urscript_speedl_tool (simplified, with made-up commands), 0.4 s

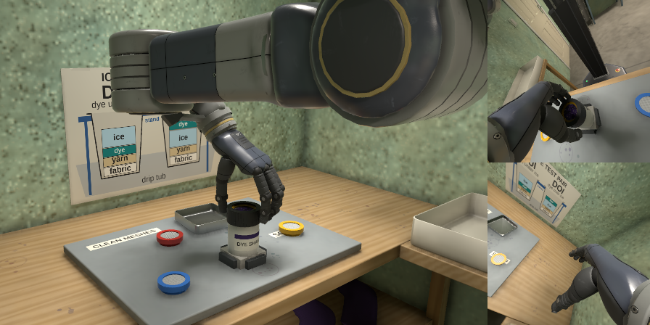R 274 85 987, 0 100 0, -64 0 77, 96, tips 15 -12 123, 21 106 124, 4 106 125, -13 107 122, -28 104 102. L 7 288 763, 1 100 0, -87 1 49, 67, tips 15 -6 124, 22 -88 125, 4 -88 125, -12 -88 122, -28 -91 109. Base. Camera 398, 1 26 97, 100 -2 0

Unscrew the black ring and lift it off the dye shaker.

right: speedl(in_tool([0.001, -0.001, -0.001, 0.00, 0.00, 0.00]), a=5)
right: rq_move(0)
right: set_thumb([0.000, 0.000, 0.000])
right: set_index([0.000, 0.000, 0.000])
right: set_middle([0.000, 0.000, 0.000])
right: set_ring([0.000, 0.000, 0.000])
right: set_little([0.000, 0.000, 0.000])
left: speedl(in_tool([0.000, 0.001, 0.000, 0.00, 0.00, 0.02]), a=5)
left: rq_move(77)
left: set_thumb([0.000, 0.000, 0.000])
left: set_index([0.000, 0.000, 0.000])
left: set_middle([0.000, 0.000, 0.000])
left: set_ring([0.000, 0.000, 0.000])
left: set_little([0.000, 0.000, 0.000])
set_base([0.000, 0.000, 0.000])
